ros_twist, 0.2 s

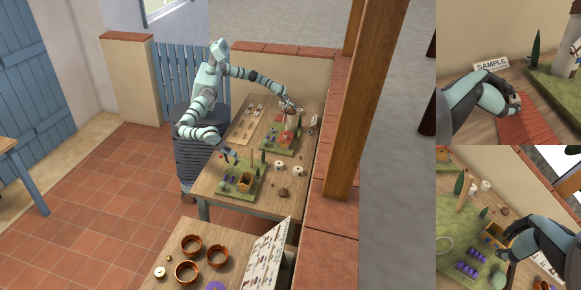R 279 -709 166, 3 6 -100, 96 -27 1, 27, tips 13 19 104, 20 59 105, 5 59 105. L 643 -4 39, -16 -62 -77, -97 25 0, 16, tips 12 -19 104, 20 -47 106, 6 -48 105. Base. Camera 399 -1949 1231, -12 79 -60, 99 12 -4

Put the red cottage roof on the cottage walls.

right_twist: {linear: {x: 0.000, y: 0.000, z: 0.000}, angular: {x: 0.00, y: 0.00, z: 0.00}}
right_gripper: {position: 0.027}
right_thumb: {thumb_x: 0.000, thumb_y: 0.000, thumb_z: 0.000}
right_index: {index_x: 0.000, index_y: 0.000, index_z: 0.000}
right_middle: {middle_x: 0.000, middle_y: 0.000, middle_z: 0.000}
left_twist: {linear: {x: 0.000, y: 0.000, z: 0.000}, angular: {x: 0.00, y: 0.00, z: 0.00}}
left_gripper: {position: 0.000}
left_thumb: {thumb_x: 0.004, thumb_y: -0.050, thumb_z: -0.014}
left_index: {index_x: -0.004, index_y: 0.005, index_z: -0.008}
left_middle: {middle_x: -0.002, middle_y: 0.018, middle_z: -0.010}
cmd_vel: {linear: {x: 0.000, y: 0.000}, angular: {z: 0.00}}
